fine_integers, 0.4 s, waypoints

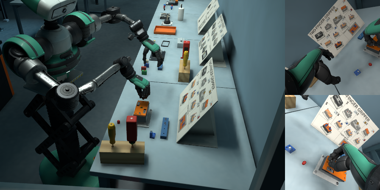R 474 102 107, 0 0 -100, 96 29 0, 0, tips 15 40 124, 24 55 126, 6 53 126, -9 41 61, -20 39 55. L 439 298 205, 1 0 -100, -100 1 -1, 70, tips 15 -4 124, 24 -90 125, 6 -89 125, -10 -40 66, -21 -39 59. Base. Camera 975 -943 883, -36 75 -55, 90 43 0
47401,10161,10666,18712,25215,54,0,1527,3999,12439,2388,5483,12566,563,5289,12580,-945,4074,6064,-2023,3870,5487,43950,29830,20462,-22118,22232,-138,7035,1532,-415,12431,2365,-8951,12523,599,-8950,12542,-978,-3985,6590,-2119,-3924,5926,0,0,0

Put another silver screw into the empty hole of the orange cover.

47154,10329,10180,18693,25335,86,0,1541,4402,12323,2307,5193,12466,565,5077,12448,-960,4093,6048,-2087,4039,5462,43965,29773,20452,-22251,22132,-205,7057,1536,-421,12433,2343,-8958,12528,693,-8998,12540,-983,-3996,6590,-2123,-3911,5838,-24,5,10
